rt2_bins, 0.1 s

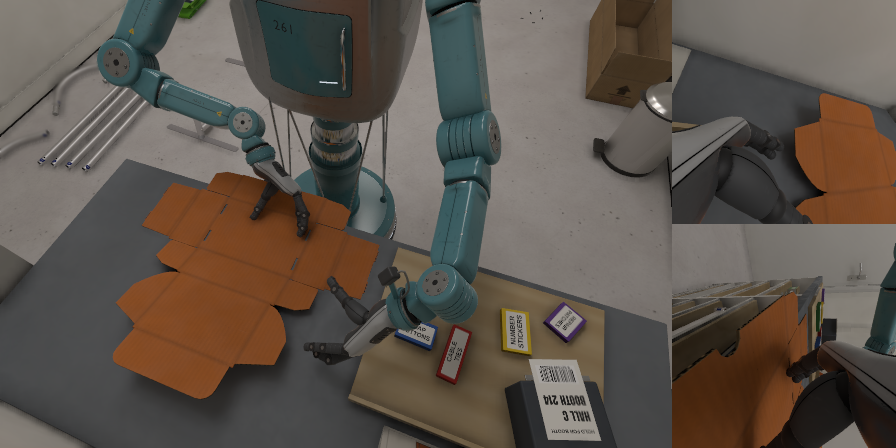R 418 22 772, 70 1 -72, 2 100 3, 96, tips 12 -13 123, 17 106 124, 4 107 125. L 608 207 855, -23 -88 -42, -89 1 46, 96, tips 15 12 123, 21 -106 124, 4 -106 125. Base. Camera 797 321 1499, -49 -20 -85, -34 94 -3

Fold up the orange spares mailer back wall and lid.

0 128 128 128 128 128 128 0 129 128 128 128 128 128 128 128 128 128 124 118 128 128 128 0 128 128 128 128 128 128 128 128 128 128 128 128
